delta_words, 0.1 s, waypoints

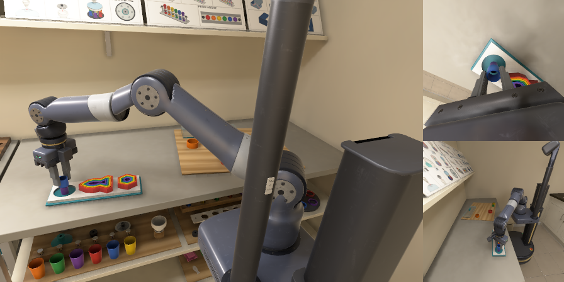R -435 494 685, 0 100 0, 33 0 94, 29. Base. Camera 558, 3 44 90, 100 -7 0

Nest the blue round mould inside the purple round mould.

R down 3 close 10 B500499500
